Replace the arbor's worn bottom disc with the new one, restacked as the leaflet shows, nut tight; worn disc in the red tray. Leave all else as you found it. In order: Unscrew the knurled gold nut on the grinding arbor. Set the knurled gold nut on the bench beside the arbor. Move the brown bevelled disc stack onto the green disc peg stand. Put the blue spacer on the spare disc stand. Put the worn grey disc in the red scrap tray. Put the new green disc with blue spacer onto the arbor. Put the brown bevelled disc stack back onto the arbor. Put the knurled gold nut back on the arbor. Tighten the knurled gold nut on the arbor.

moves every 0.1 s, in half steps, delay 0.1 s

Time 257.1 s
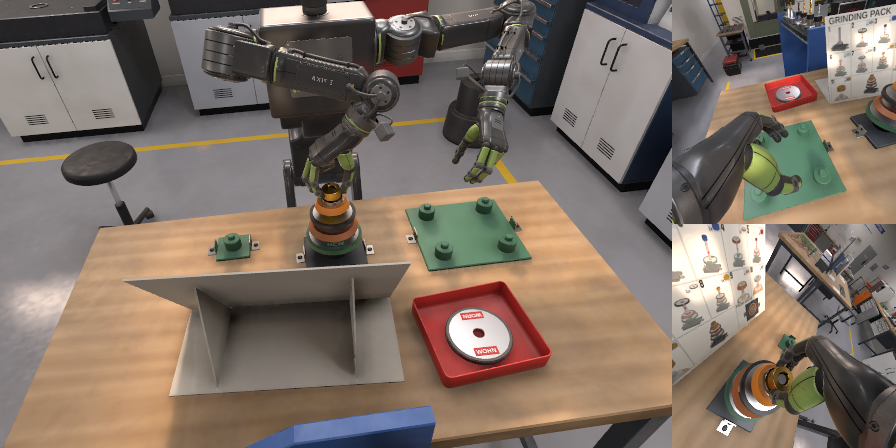C541 R493632431500600499400500494033t516523624i524569625m506572625r490543556l478542551e448572455 L569642460454588490477500597062t515492624i524415625m506415626r490460566l479460559e616591560

R498498506501556498500t501515497e560442546
R499498504499532497500t500506499i499497499m500498499e540468531
Rt499499500i500501500m500501500
Rt499497500i500503500m500503500
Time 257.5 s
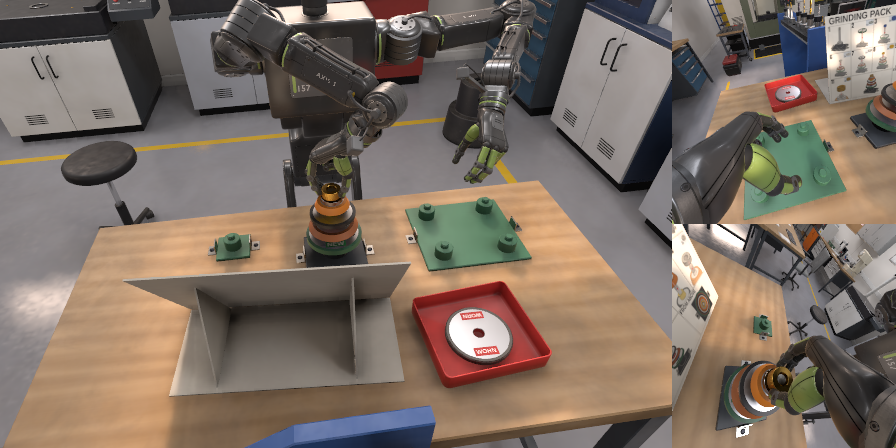C541 R493633431500600499408500538033t517522624i524569625m507571625r490543556l478542551e458562463 L570642461454588489477500597062t515492624i524415625m506415626r490460566l479460559e616591560

R499498504503496499500t499495500i500504500m500505500
R499498504501480498500t499492500i500510500m500508500r500498503l500499501e494504494
R499500502500456500500t499494500m500506500r500497504l501498505e477510486
R497500501500426500500t499497500i499505500r500498506l500499504e460520475
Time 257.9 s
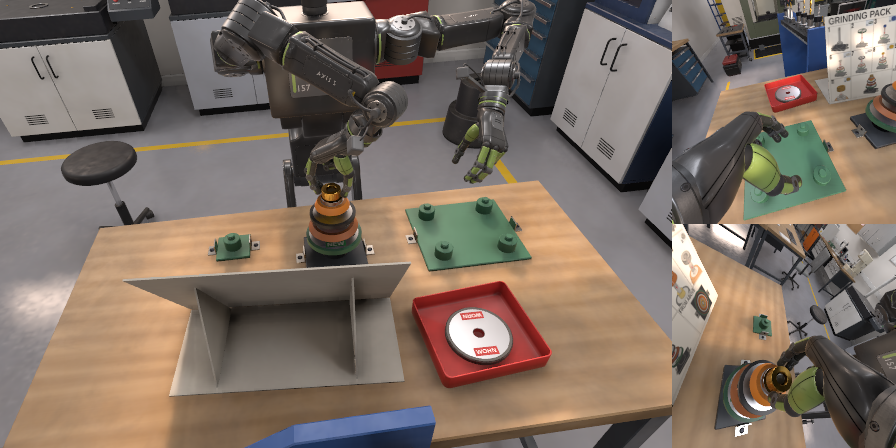C541 R493632432500600500406500533044t517517624i525575625m507577625r490542557l478541551e458562463 L570642461454588489477500597062t515492624i524415625m506415626r490460566l479460559e616591560

R497500501501402498500l500499503e442530467
R500496500499392497500t499500500l500500502
R500496500497390497500r500500502
R499498502498388499500r500500502l501500502
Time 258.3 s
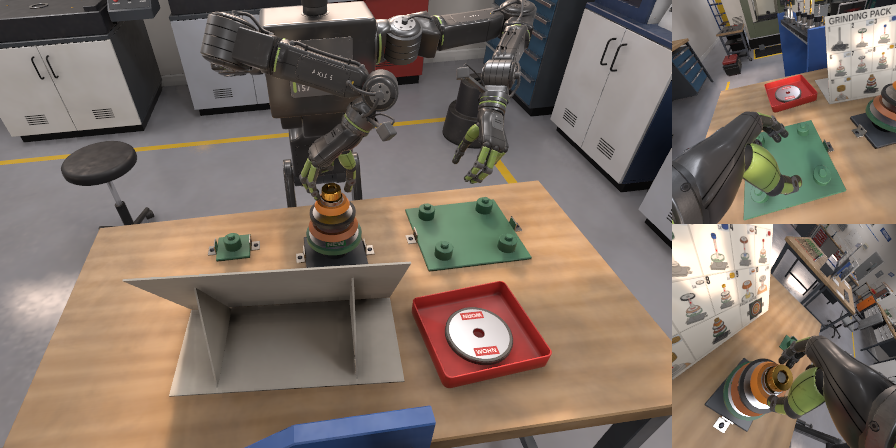C541 R493633431501600501405501468051t516514624i524580625m507580625r490540562l478540556e446565458 L569642461454588490477500597062t515492624i524415625m506415626r490460566l479460559e616592560

R499498504500388500500r500500502
R499496504500388500500r500500502l500500502
R497498501499388497500r500500502
R495498502499388497500e395510504
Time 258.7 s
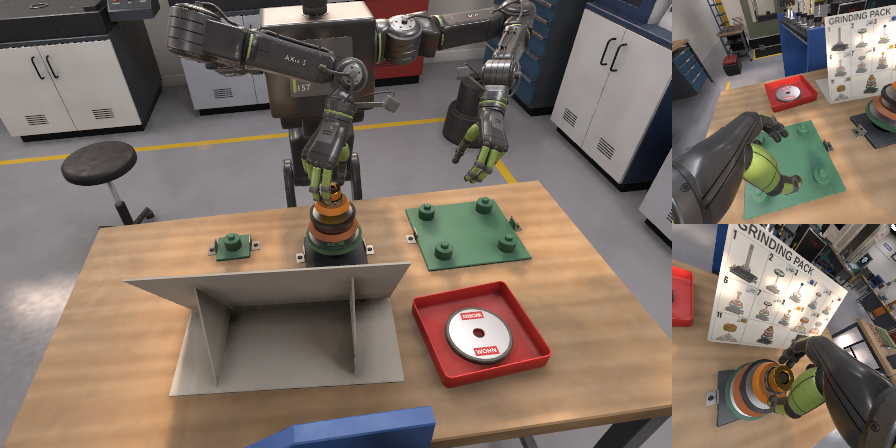C541 R494633432500600500460500408051t515514624i524580625m507580625r490540565l479540558e430561457 L570642461454588489477500597062t515492624i524415625m506415626r490460566l479460559e616592560

R495498502501388498500l501499501
R495498502501394498500e405526511
R495500502501402498500
R495498502501408498500
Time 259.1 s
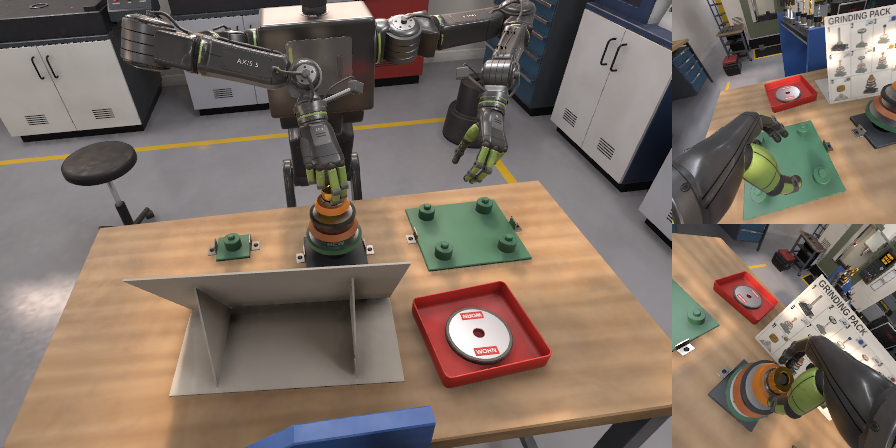C541 R493632432500600500540500409051t515514624i524580625m507580625r490540566l479539560e408565459 L569642461454588490477500597062t515492624i524415625m506415626r490460566l479460559e616591560

R496498501501418498500
R496498499501426498500
R496498499501428498500
R496498499501426498500e491578484
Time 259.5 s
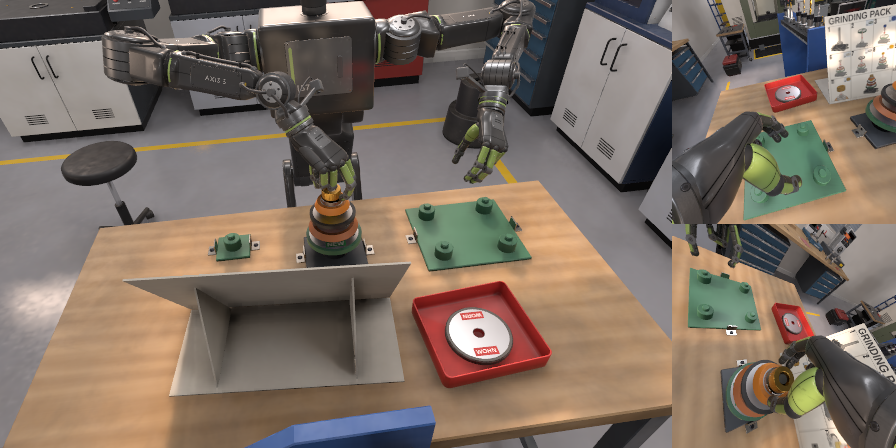C541 R493632432499600500587500450051t515514624i524580625m507580625r490540566l479539560e398573460 L569642461454588489477500597062t515492624i524415625m506415626r490460566l479460559e616591560

R496498501499422497500e506606477
R494500500501416498500e526608475
R493500502500404500500
R495500502498394499500
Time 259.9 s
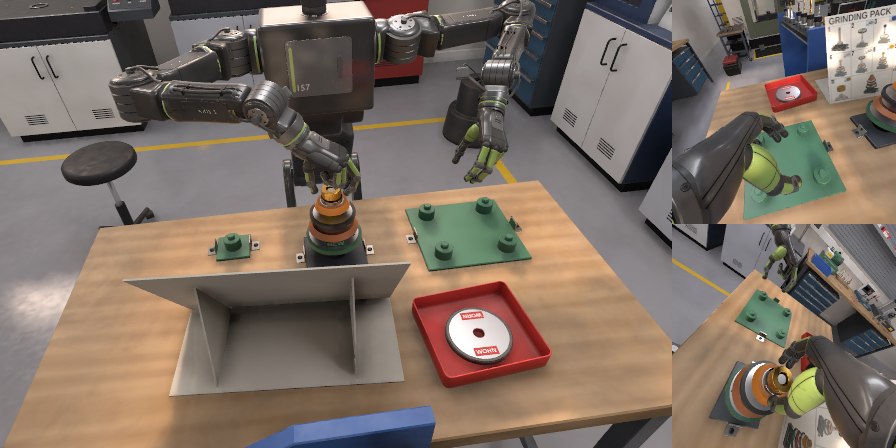C541 R492632432500600500600500505051t515514624i524580625m507580625r490540566l479539560e399592456 L569642461454588489477500597062t515492624i524415625m506415626r490460566l479460559e616591560

R497500501498390499500
R499498502500386500500e606496475
R499496502500386500500
R499496502498386499500e617466492
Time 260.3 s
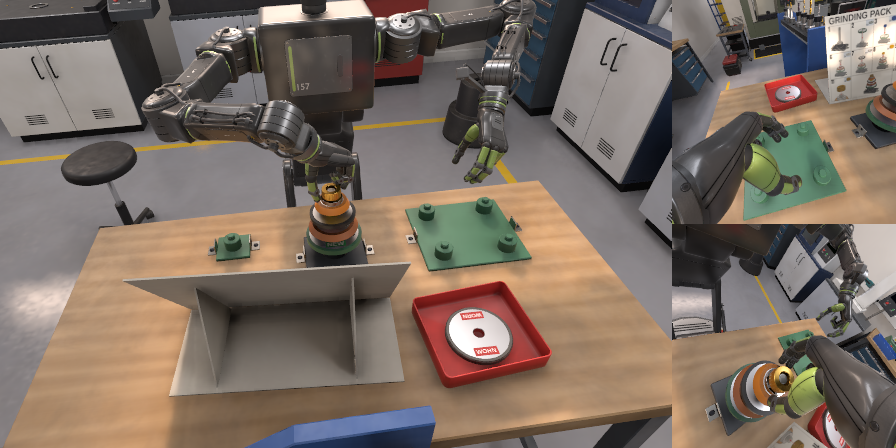C541 R492633432501600500566499576051t515514624i524580625m507580625r490540566l479539560e417597451 L569642461454588490477500597062t515492624i524415625m506415626r490460566l479460559e616591560

R499496502497386501500e611442505
R498496499496396501500t500510500i500491500m500491500e600434509
R498496499497418501500t500508500i500496500m500497500r500500499e576436518
R496496501497444501500t500502500r500500499e554444516
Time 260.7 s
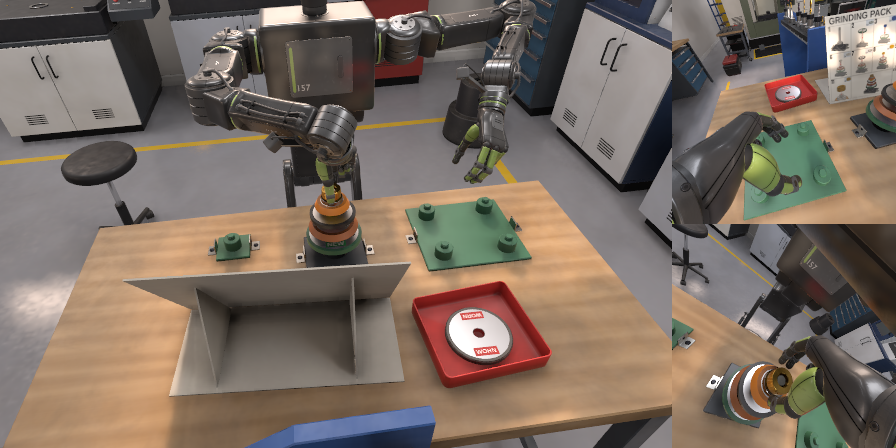C541 R493633432501600501490499599048t515516624i524578625m507578625r490540566l479539560e439588450 L570642461454588490477500597062t515492624i524415625m506415626r490460566l479460559e616591560

R494496500497472501500t500499500i500495500m500496500r501500500
R496498501i500495500m500496500r500500501
Ri500495500m500496500
Rt500509498i500496499m500497499r499500500
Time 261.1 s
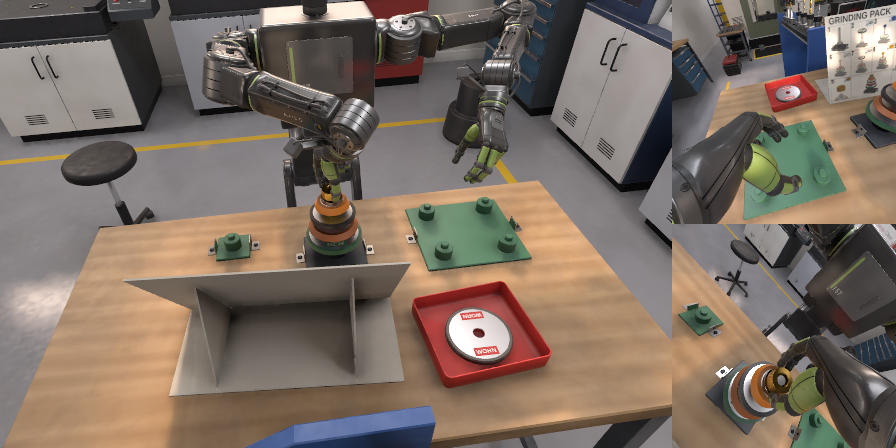C541 R492632432501600500464500593038t515518625i524571625m507573625r491540566l479539560e445580452 L569642461454588489477500597062t515492624i524415625m506415626r490460566l479460559e616591560

R497498501500510500500t502527493i499488497m499489497r500500497l500501498
R497498503500530500500t503539486i498481494m499483494l501500497
R497498503500558500500t503536487r500500497l501500497e464498494
R496498505500586500500t504534488m499483494r500500497l501500497
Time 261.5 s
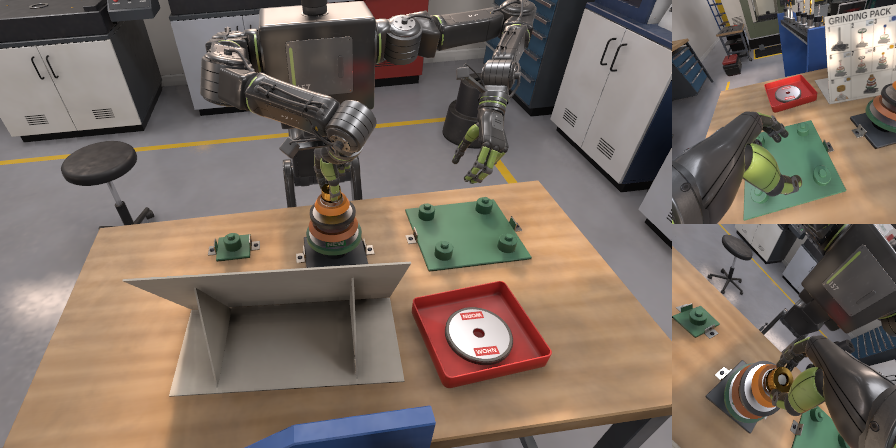C541 R492633431500600500474500596032t515523624i524568625m506570625r490540564l479539558e443581452 L570642461454588490477500597062t515492624i524415625m506415626r490460566l479460559e616591560

R496498505500604500500t504531490i497484495m499485495r500500497
R497498503500612500500t504527492i498486496m500487496r500500497l500500498
R497498501500614500500t503523494i498489497m500490497r500500497l500500498
R497498501500614500500t503516496i499492498m500493498l500500498
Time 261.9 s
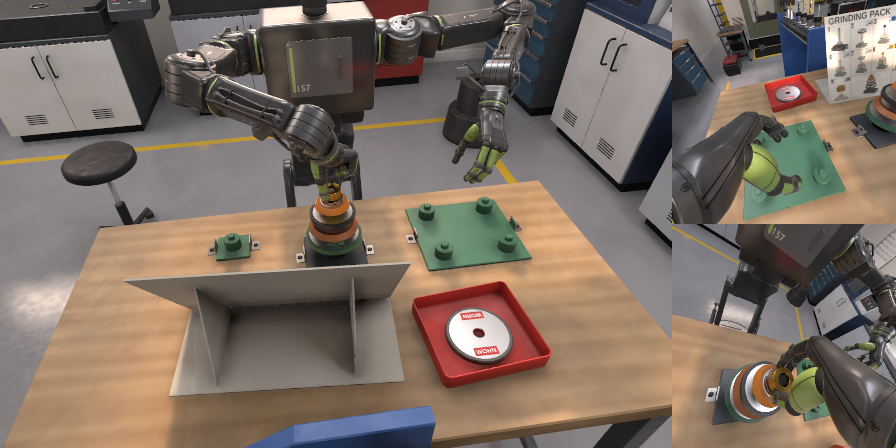C541 R492633432500600500544501590031t514523624i524568625m506570625r490540561l479539555e425580451 L569642461454588489477500597062t515492624i524415625m506415626r490460566l479460559e616592560

R497498501500614500500t503511498i499494499m500495499r500501497l500501498e405466529
R497498501500612500500t502508499i499495499m500496499l500501498
R497498501498606499500i499494499m500495499e452426541
R499500502498596499500t502512498i499492498m500493498r499501499l500501499
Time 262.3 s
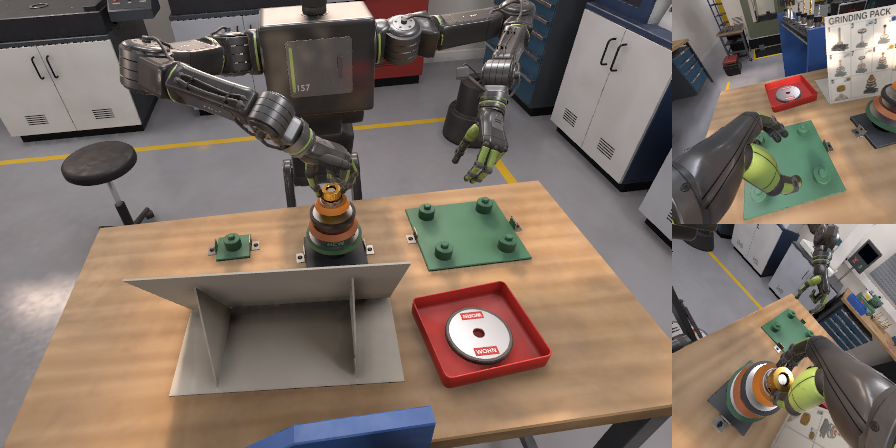C541 R493633432499600500596501528033t515523624i524569625m506571625r490541558l479540552e405573457 L569642461454588489477500597062t515492624i524415625m506415626r490460566l479460559e616591560

R499500502498588499500t503514497i499491498m500492498e525386549
R497500501498572499500r500501499l500501499
R497500501500550500500i498493498r500502499
R497500501500536500500t503513497m499493498
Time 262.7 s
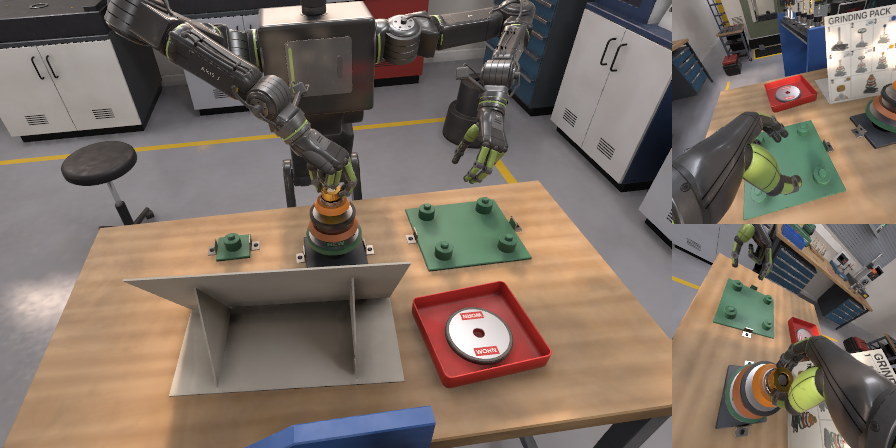C541 R493633432501600500593499464032t515522624i524569625m507571625r490541557l478541551e408551467 L569642461454588490477500597062t515492624i524415625m506415626r490460566l479460559e616592560

R497500501499532502500
R496500501499530502500
R495498502499530502500t502518496i499491498m500492498e553462531
R495498502500530500500t502520495i499489498m500491497e532480517
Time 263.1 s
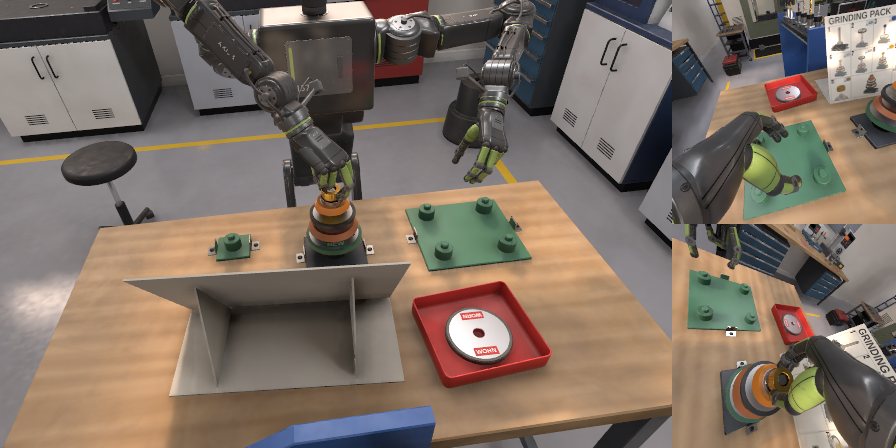C541 R493633432500600500582500443032t516522624i523569625m506570625r490543556l478541551e421538475 L569642461454588490477500597062t515492624i524415625m506415626r490460566l479460559e616592560

R496500501500532500500t502521495m500490497e527486514
R497500501500540500500t502519495i499489497e530488512
R497500501500548500500t502517496m500491497e516498501
R497500501500552500500t501515497i499492498m500493498e505510487
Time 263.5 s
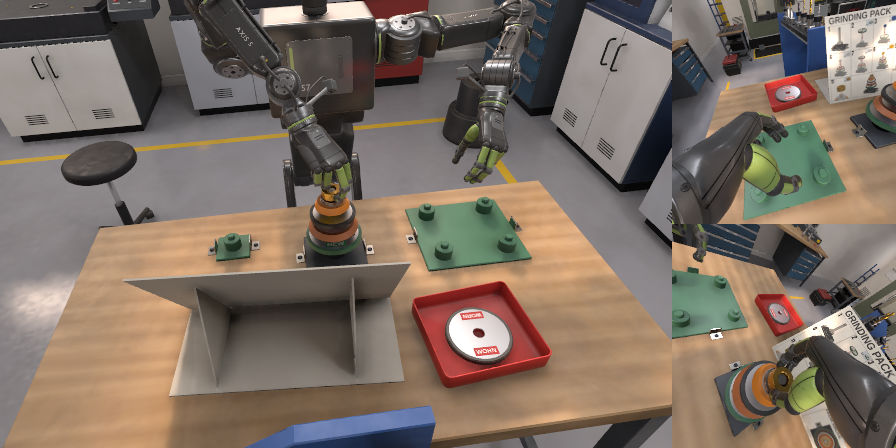C541 R493633432500600500565500424032t516523624i524569626m506570625r490543556l478541551e427534479 L569642461454588490477500597062t515492624i524415625m506415626r490460566l479460559e616592560

R497500501500552500500t501514497e500520477
R499500502500568500500e507530467
R499500502502594501500t502513497e521550450
R499500502502610501500e535570436
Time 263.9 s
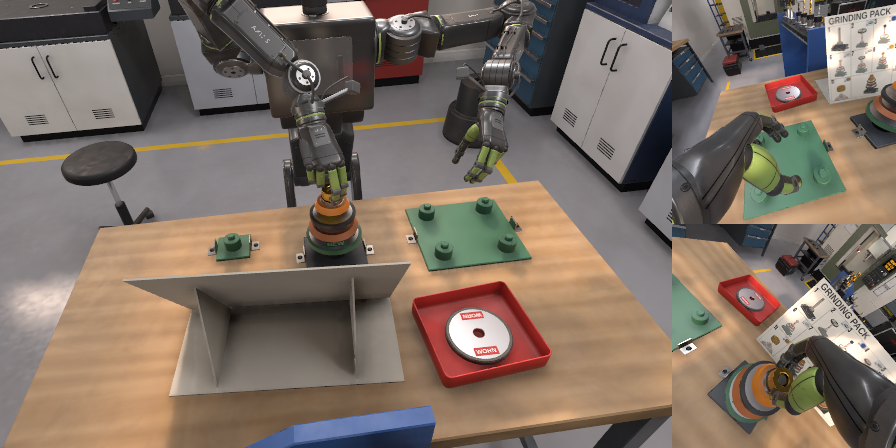C541 R494633432501600500528499404032t515522624i524569625m506570625r490543556l478541551e428538474 L569642461454588489477500597062t515492624i524415625m506415626r490460566l479460559e616591560

R499500502501612503500t502512497m500494498e545588431
R499500504501614503500i498493498e560578449
R498500506502614501500t502514497
R500498506502614501500t503517497i499492498m499492498e567560477
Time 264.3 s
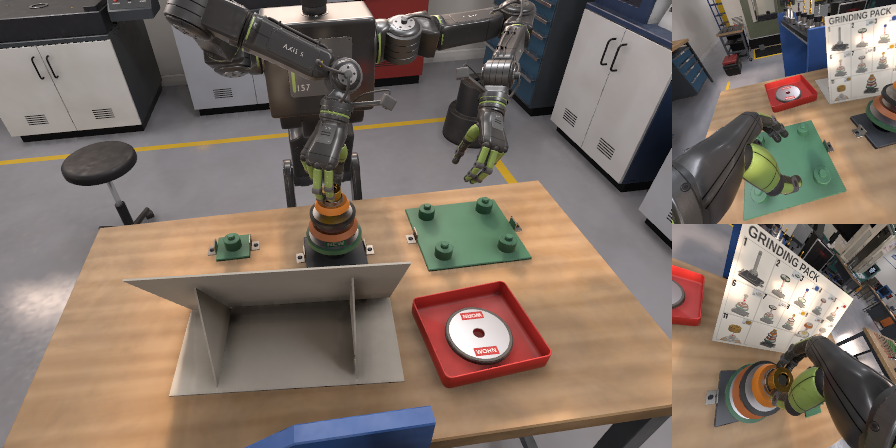C541 R493633431500600499449500414032t515522624i524568625m507570625r490543556l478541551e436553462 L569642460454588490477500597062t515492624i524415625m506415626r490460566l479460559e616592560

R500498506502614501500t503521495i499489498m499490497e547596461
R496500505503610499500t503522494i498487497m499488496e534604463
R494500504503608499500t502518495e539560486
R497502508504594501500t501514497i498491498m500492498e550488520
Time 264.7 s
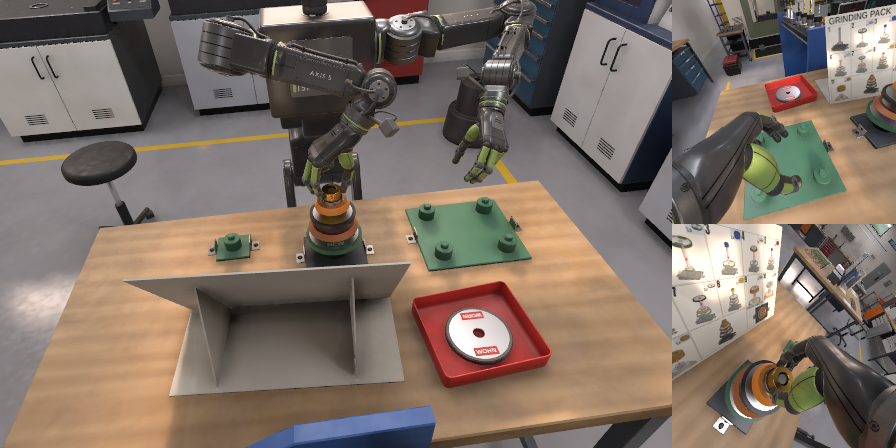C541 R493633431500600499402500480032t516524624i524569626m506571625r490543556l478541551e447570456 L569642461454588490477500597062t515492624i524415625m506415626r490460566l479460559e616591560

R499500508502570501500t500513497i499492498e561444543
R500500506501552498500t500510498i499494499m500495499e558446546
R500498506501528498500t500504499i500498499m500498499
Rt500499500i500501500m500501500
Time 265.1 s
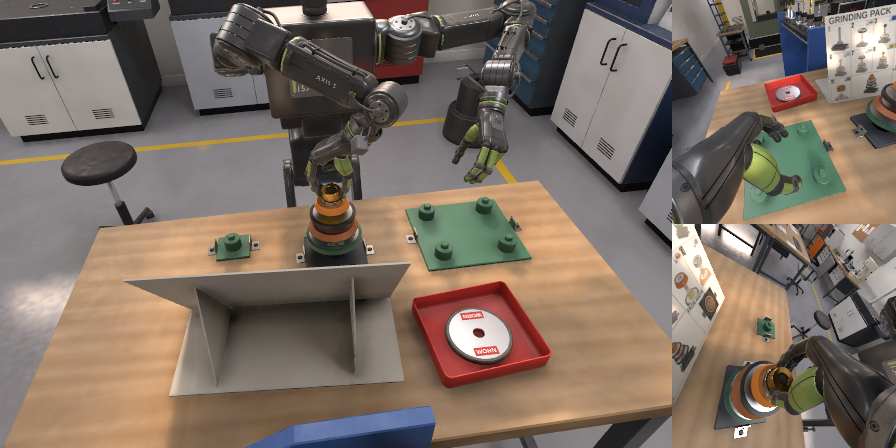C541 R493633431499600499406499535032t517522624i524569625m506570625r490543556l478541551e457563462 L570642461454588490477500597062t515492624i524415625m506415626r490460566l479460559e616591560

R499500504t499497500i500503500m500503500
R499500504501494496500t499496500i499505500m499505500
R499500504501476498500t498492500i499511500m500509500r500498504l500499503e491502495
R499498502500452500500t498494500i500508500m500507500r500499504e479508488
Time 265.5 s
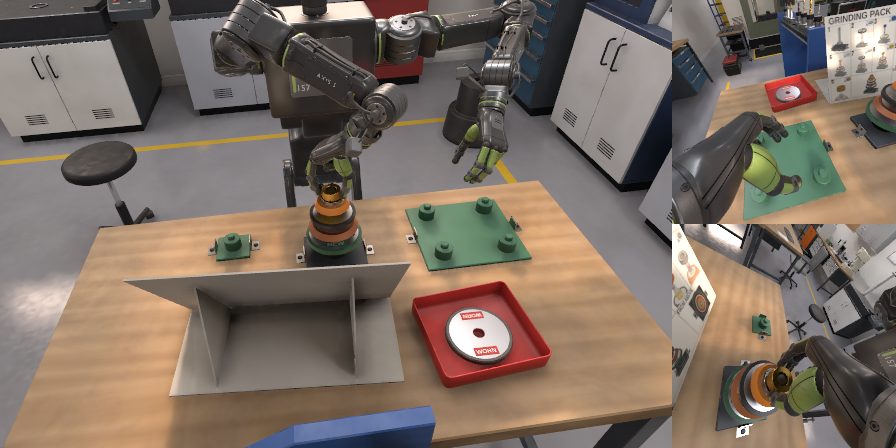C541 R493633431500600500407500537039t517519624i523572626m506573625r490543556l478541551e458562463 L569642461454588490477500597062t515492624i524415625m506415626r490460566l479460559e616591560

R499498502501422498500r500498507l501498506e456520474
R499500502501398498500i501500500l500499503e436534465
R499498502499388497500r500500503e435530469
R500496500496388499500r500500502l500500502
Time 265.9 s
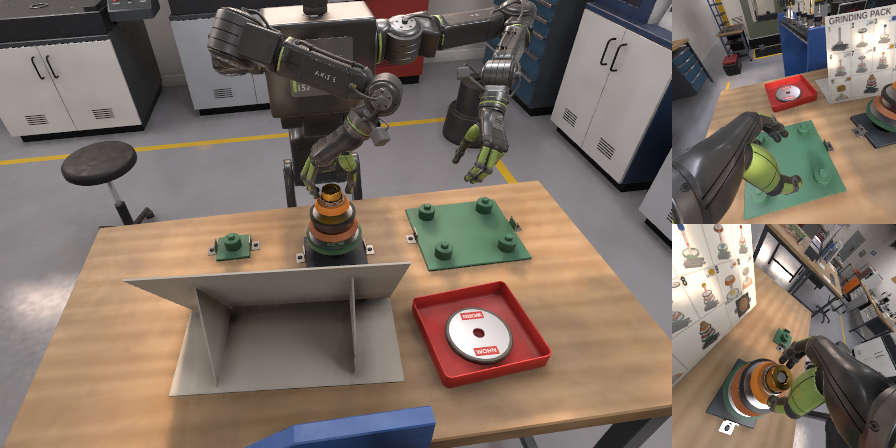C541 R493633432500600501401500484052t515513624i524580626m506580625r490541563l478539556e449566458 L570642461454588489477500597062t515492624i524415625m506415626r490460566l479460559e616591560

R499496502498388499500t500501500r500500502
R499498504498388499500
R499498504501388498500r500500502l501500502
R497498503501388498500e401500504
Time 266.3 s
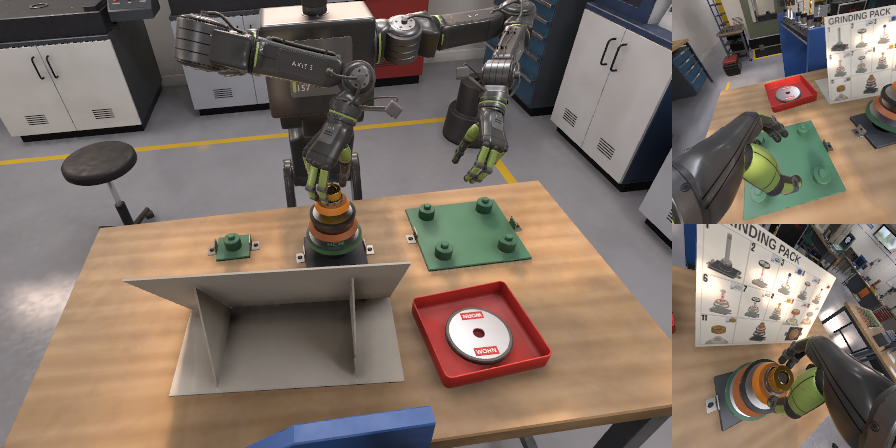C541 R494633432500600500446500416051t515514624i524580626m506580625r490541565l478539558e433565456 L569642461454588489477500597062t515492624i524415625m506415626r490460566l479460559e616591560

R495498502501388498500
R495498502499390497500e397520511
R495500502499396497500
R494500500500402500500
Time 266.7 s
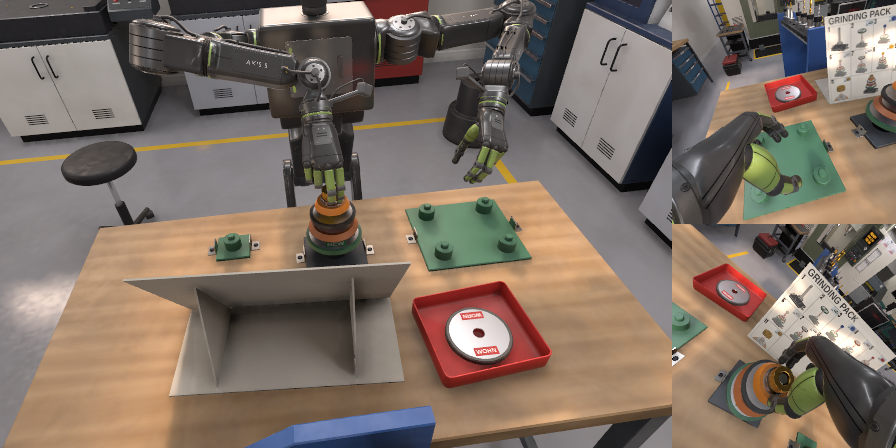C541 R494633432500600500526500404051t515514624i524580626m506580625r490541566l479539559e411567457 L569642461454588489477500597062t515492624i524415625m506415626r490460566l479460559e616591560

R496500501501410498500e443528512
R496498501501420498500
R496498501501426498500
R496498499501424498500
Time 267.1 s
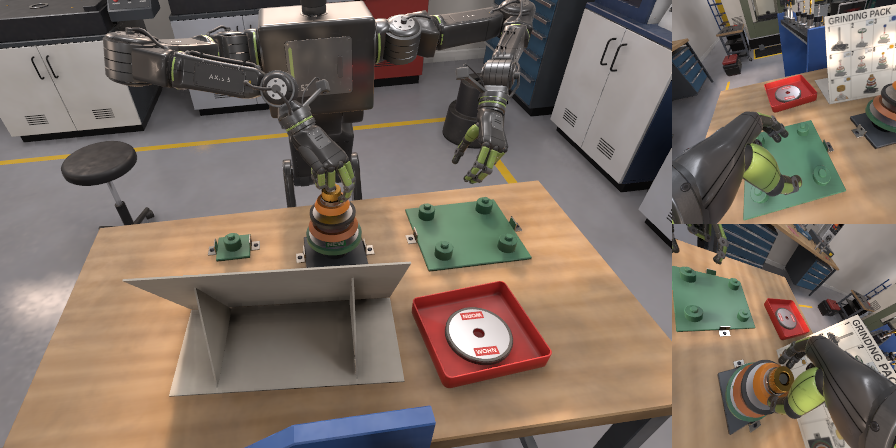C541 R493633432499600499581500441051t515514624i524580626m506580625r490541566l479539559e398573460 L569642461454588490477500597062t515492624i524415625m506415626r490460566l479460559e616591560

R496498499501424498500e497576484
R494498500501426498500
R493500502500418500500
R496498501498406499500
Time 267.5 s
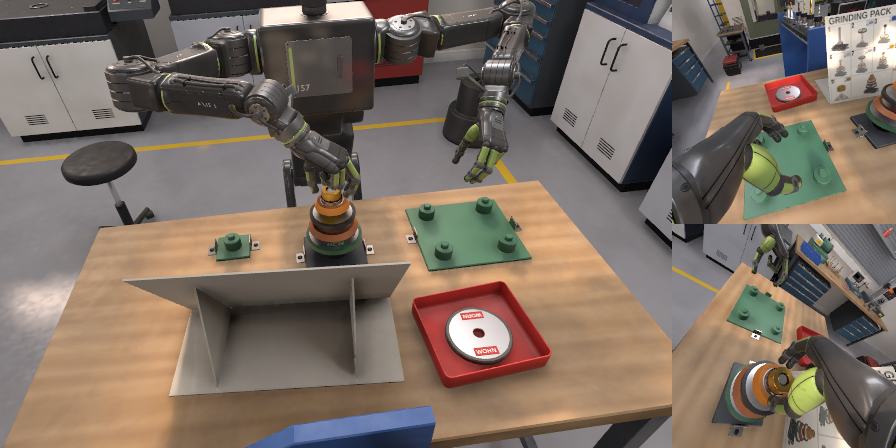C541 R492633432500600500600500492051t515514624i524580626m506580625r490541566l479539559e397586457 L569642461454588489477500597062t515492624i524415625m506415626r490460566l479460559e616592560

R497498501500396500500
R497498501500390500500
R497500501498388499500e603506479
R497500501498386499500
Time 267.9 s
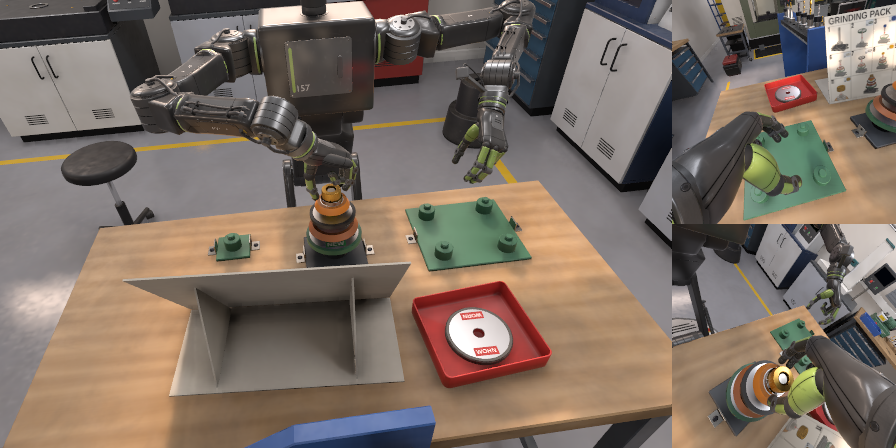C541 R492633432500600500578500562051t515514624i524580626m506580625r490541566l479539559e412594452 L569642461454588489477500597062t515492624i524415625m506415626r490460566l479460559e616591560

R497498501498386499500e620482491
R499498502499386502500e618462503
R497498501497396501500t500510500i500490500m500490500e600446509
R497498501497418501500t500509499i499495499m500496499r500500499e574440517
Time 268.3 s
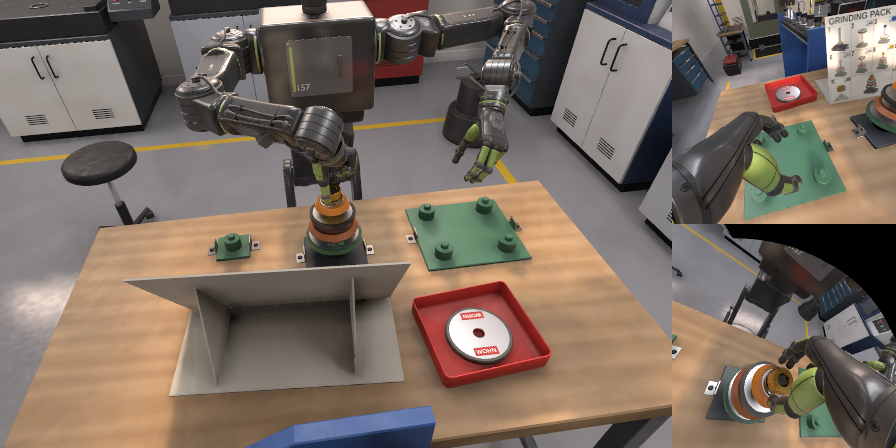C541 R492633432502600501506499600051t515514624i524580626m506580625r490541566l479539559e435590450 L570642461454588489477500597062t515492624i524415625m506415626r490460566l479460559e616591560

R496496501497448503500t500502500i500497500m500498500e552450516
R496494501497476501500i500496500m500496500
Rt501515497i499491499m500492499r500500499l500500499
R496500501t503533490i498483496m500484495r500500497l500500497
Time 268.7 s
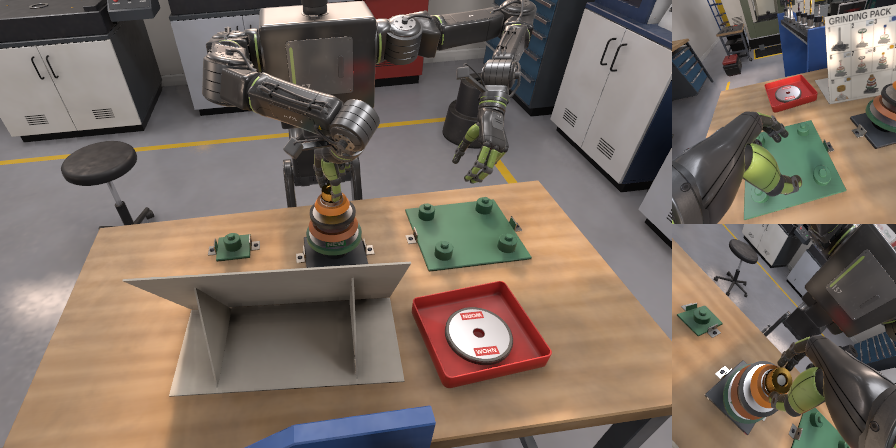C541 R492633432501600500464500593041t515518624i524573625m506575625r490541566l479539559e445581452 L570642461454588489477500597062t515492624i524415625m506415626r490460566l479460559e616591560

Rt504544482i498479493m499481492
R497498503499510502500t505541483r500500497l501500497
R496498505499532502500t505539484m500481493r500500497l501501498
R496498505500560500500t504535487i497482495m500483494l501501498e459496496
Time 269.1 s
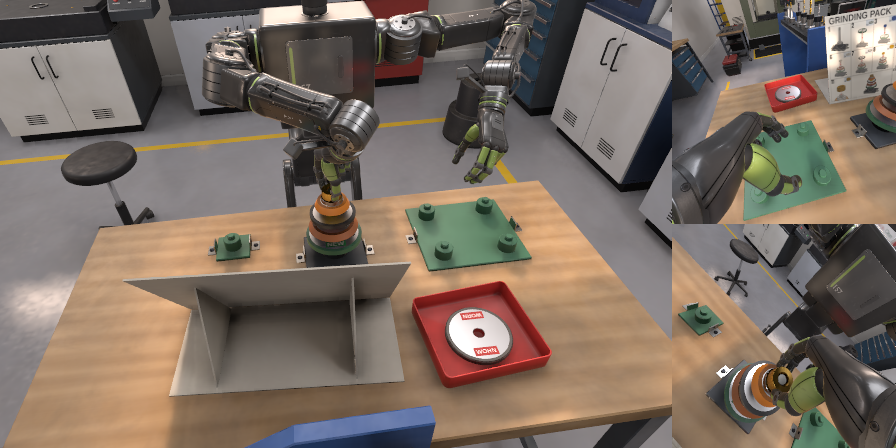C541 R492633431500600500467500594031t515523624i524568625m505570624r490540563l479539556e445581452 L570642461454588490477500597062t515492624i524415625m506415626r490460566l479460559e616591560

R494498504500588500500t504530490i497486496m500487496r500500497l500500498
R494500504500606500500t503522494i498490497m500491497l500500498
R494500504500612500500t503515497i499493499m501494499r500501497l500500498
R497498503500614500500t503511498i499495499m501496499l500501498
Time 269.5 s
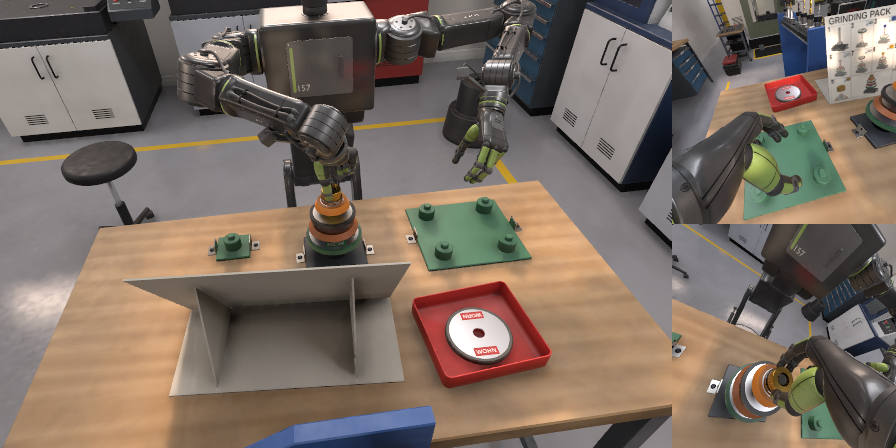C541 R492633432500600499524501597031t514523624i524568625m505570624r490540559l479540554e431580451 L569642461454588489477500597062t515492624i524415625m506415626r490460566l479460559e616591560

R497500503501614498500t503508499i499497500m500497500r500501498
R497500503501614498500t503506499i499497499m500497499r499501498l500501499e404470528
R497500503502614501500t503509499i499495499m500495499
R497500501500610500500t504514497i499492498m500492498r499501499e450428540
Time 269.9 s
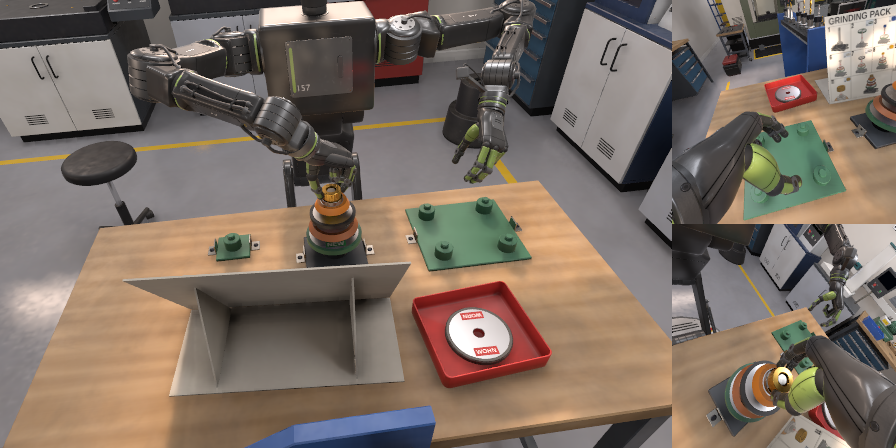C541 R492633432500600499588501548033t514522624i524570626m506571625r490542557l479541552e408577455 L569642461454588489477500597062t515492624i524415625m506415626r490460566l479460559e616591560

R497500501501600498500t504519495i499489497m500489497e482406545
R499500504501590498500t504520495
R499500504500570500500i498489497
R499500504500548500500t503519495
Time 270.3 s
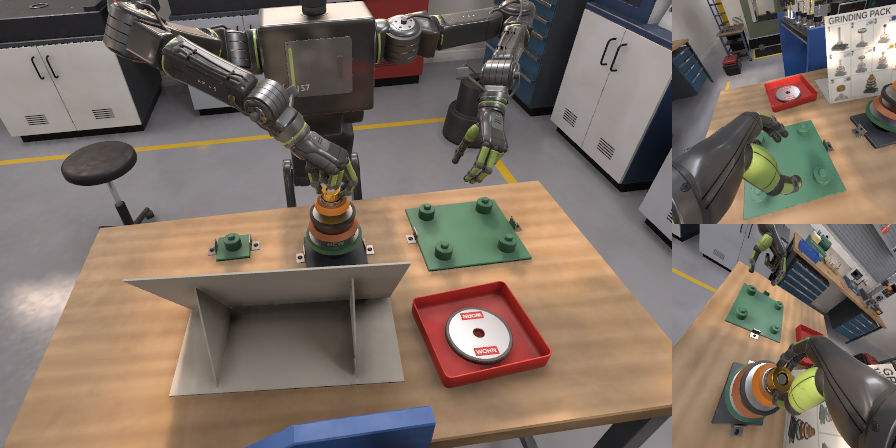C541 R493633432500600500597500476032t515523624i524569625m506571625r489542556l478541551e404558464 L569642461454588490477500597062t515492624i524415625m506415626r490460566l479460559e616592560

R499500504500536500500
R499500504500534500500
R497500503500534500500
R497500503499534502500e564454535
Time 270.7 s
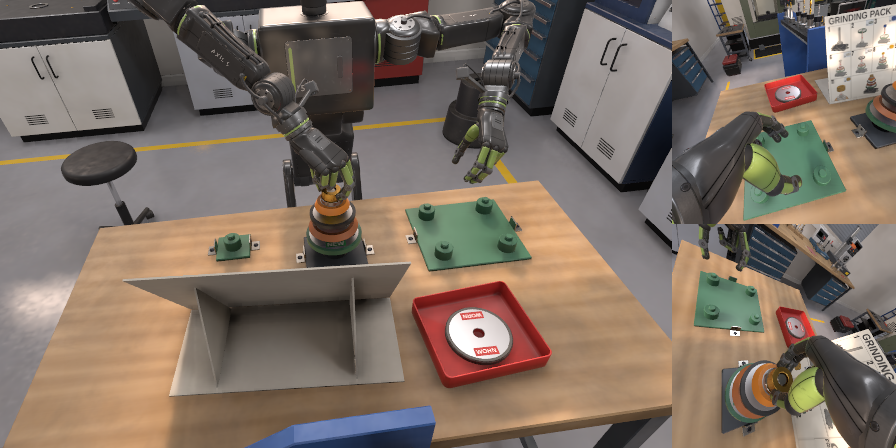C541 R493633432500600500585500448032t515523624i524569625m506570625r489542556l478541551e416542472 L569642461454588490477500597062t515492624i524415625m506415626r490460566l479460559e616592560

R497500503499534502500e541476521
R497500503500538500500e535484516
R497500503500544500500e528490510
R499500504500546500500e515502499
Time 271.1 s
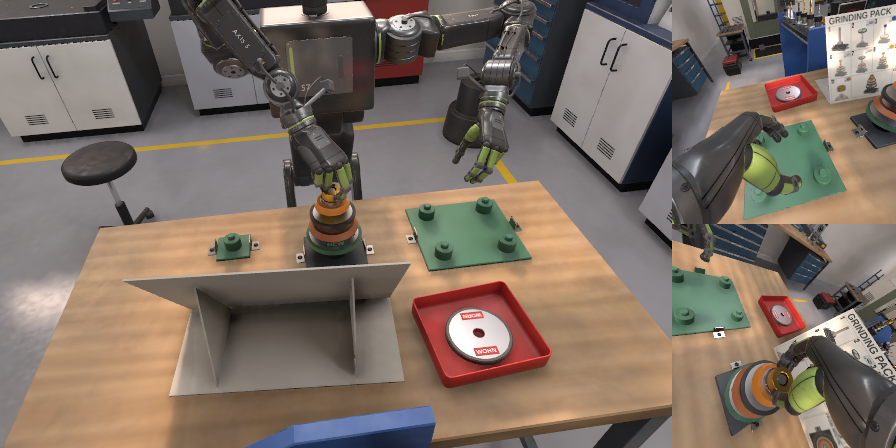C541 R493633432500600500569500428032t515523624i524569625m506570625r489542556l478541551e426535478 L570642461454588490477500597062t515492624i524415625m506415626r490460566l479460559e616591560

R499500504500546500500e505510487
R499500504500552500500e505518480
R499502502500576500500e517530468
R501500503500594500500t503524493i498487497m500488496r500501500e530542457
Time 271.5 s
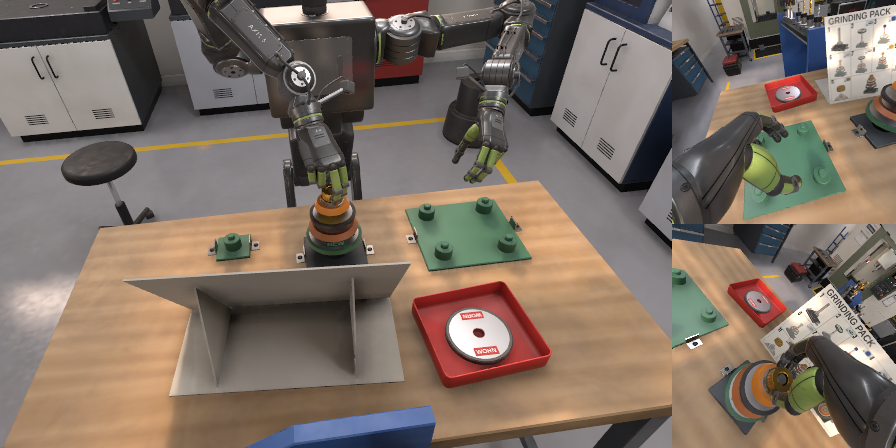C541 R493633432500600500539500408032t515523624i524569625m506570625r489542556l478541551e428536476 L569642461454588489477500597062t515492624i524415625m506415626r490460566l479460559e616591560

R501500504502584501500t505538485i498481494m499482493e532544456
R501500504502566501500t506541482i497478492m499480491e530542464
R501500504502562501500t507542482i497477492m500478491e528548463
R499500504502564501500e527558459
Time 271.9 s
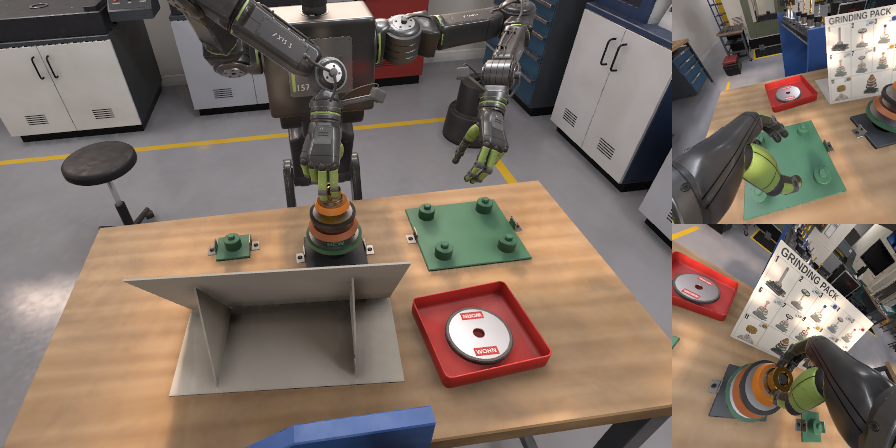C541 R494633431501600499481500402031t514524624i524568625m505570625r490543556l478541551e433544468 L570642461454588489477500597062t515492624i524415625m506415626r490460566l479460559e616591560

R499500504502566501500t507539484i497479493m500480492e534550469
R499500504502566501500t507535487i497482495m499482494r500500499
R499500504502566501500t507529491i497485496m499485495l500501499
R498500506502566501500t508523493i498488497m500488496e536542481
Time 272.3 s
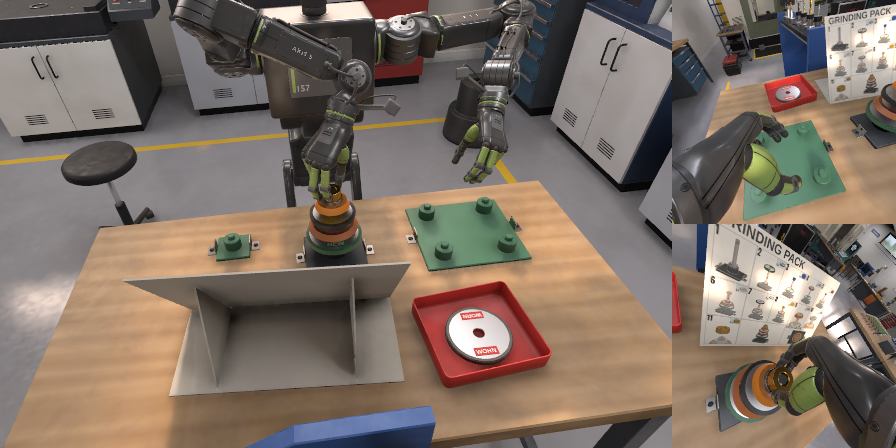C541 R494633431500600499438500422031t513524624i524568625m506570625r490543556l478541551e440553462 L569642461454588490477500597062t515492624i524415625m506415626r490460566l479460559e616592560

R498500506502566501500t508518496i498490498m500490497e524566468
R498500506503562499500t509514497i498491498m500491497e516574467
R498500506503558499500t509515497m499489497e516570474
R497500508502554501500t510518496i497489497m499488496e513560481
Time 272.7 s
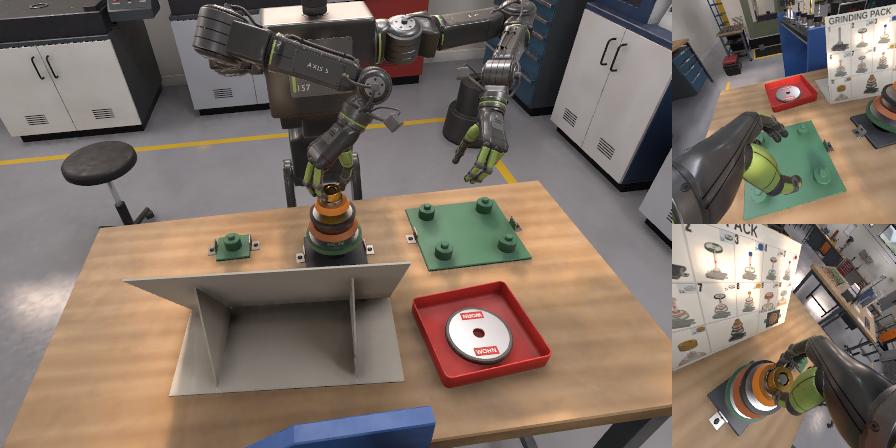C541 R493633431500600499409500458032t512523624i525569626m507572625r490543556l478542550e445564457 L569642460454588490477500597062t515492624i524415625m506415626r490460566l479460559e616591560

R497500508502550501500t511524493i497487496m499485495
R496500511503544499500t506526492i497487496m499483494
R495500513503538499500t506527491i497487496m499482494e518502504
R497500514503532499500t507529490i497486496m499481493e519496507
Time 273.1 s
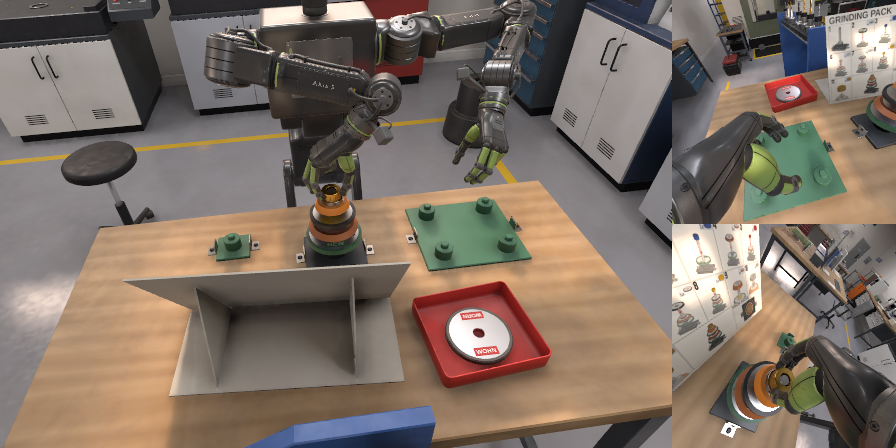C541 R493633430500600499400500493030t516524624i525567625m507572625r490543556l478542550e448573455 L570642460454588490477500597062t515492624i524415625m506415626r490460566l479460559e616591560

R498500512503524499500t507529490i497487496m499482493
R498500512503518499500t508527491i497488496m498483494
Rt508526492i497489497m498484495
Rt509523493i497490497m498486495
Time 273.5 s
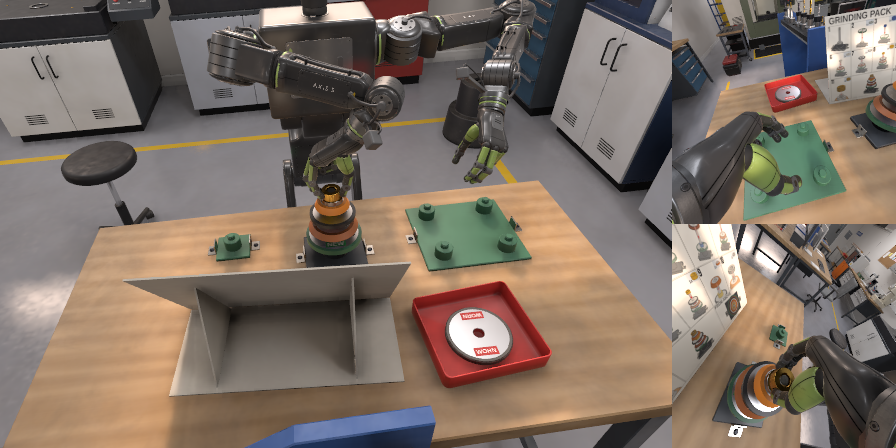C541 R493633430500600498401500510030t514524624i525566625m508572625r490543556l478542550e450572456 L569642461454588490477500597062t515492624i524415625m506415626r490460566l479460559e616591560

Rt509522494i497491498
Rt509520495i497492498m498487496
Rt506514497i498494499m498490497
Rt501504499i500498499m500497499
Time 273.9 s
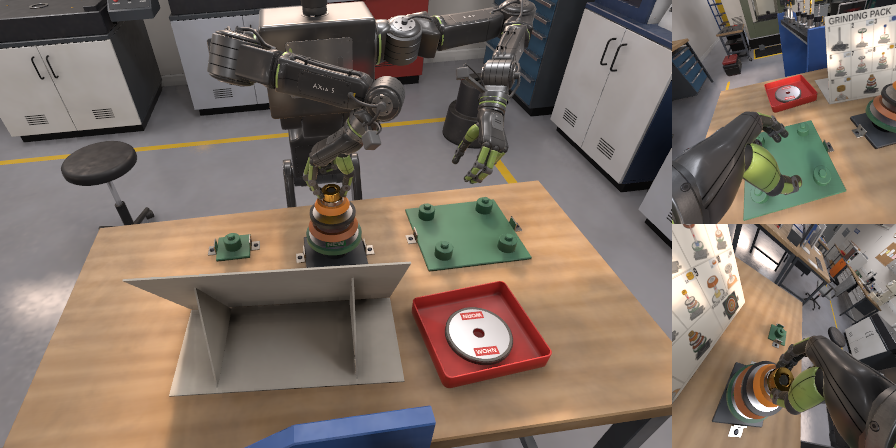C541 R493633430500600498401500511031t515523624i524567625m507572625r490543556l478542550e450572456 L569642461454588490477500597062t515492624i524415625m506415626r490460566l479460559e616591560

Rt499499500i500501500m501501500
Rt499497500i500503500m501504500
R500500506t499495500i500505500m500505500r500500501
Rt499487500i500514500m499513500r500499502l500499501
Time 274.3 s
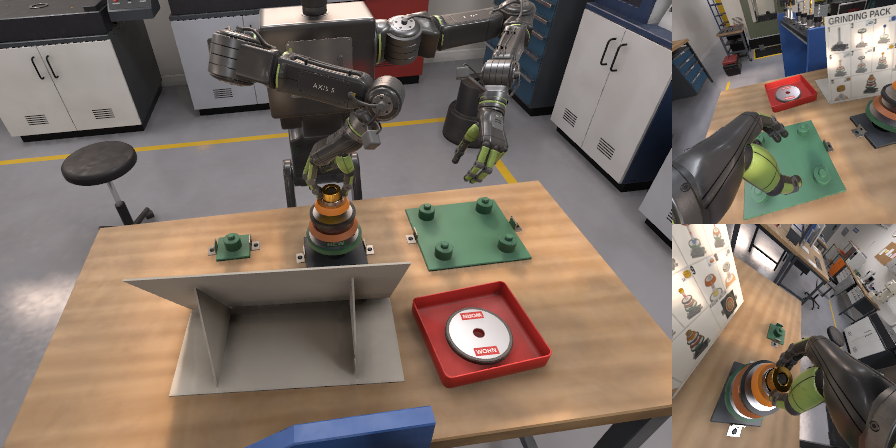C541 R493633431500600499401500512037t515520625i525571626m508574625r490543556l478542550e450572456 L569642461454588489477500597062t515492624i524415625m506415626r490460566l479460559e616591560

Rt500490500i499515499m499508500r500498506l500499504
Rt500495500i498510500m499504500r500499504l501497507
Ri499501500m499499500r500499503l501499504
Rr500498504
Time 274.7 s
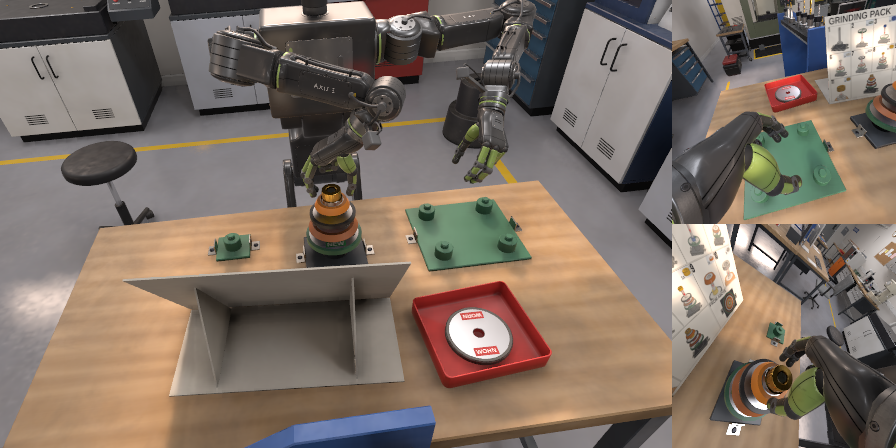C541 R493633431500600499401500512059t515511625i524585625m507583626r490541561l478540556e450573456 L570642461454588489477500597062t515492624i524415625m506415626r490460566l479460559e616592560

Rl500500502
Ri500499500l500500502
Rr500500502
Rr500501501l500500501
Rr500501501
R497494503t501493500i500507500m500507500r500501501
